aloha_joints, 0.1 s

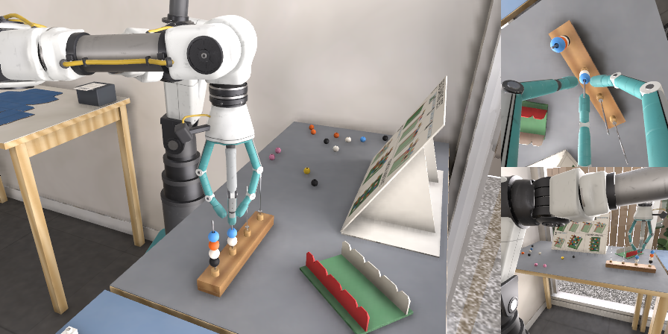R joints 81 116 -68 111 -81 93 71, 288 -557 910, 0 0 -100, -25 97 0, 19, tips 0 -17 199, 14 7 199, -13 8 199. Torso joints 237. Base. Camera 421 -1143 1283, -15 89 -43, 99 16 0
[1.407, 2.028, -1.178, 1.929, -1.413, 1.626, 1.245, 0.11, 0.000, -0.017, 0.199, 0.014, 0.007, 0.199, -0.013, 0.008, 0.199, 0.237, 0.000, 0.000, 0.000]

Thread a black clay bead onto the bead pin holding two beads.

[1.396, 1.960, -1.001, 1.915, -1.370, 1.783, 1.322, 0.15, 0.000, -0.021, 0.199, 0.017, 0.009, 0.199, -0.017, 0.009, 0.199, 0.237, 0.000, 0.000, 0.000]
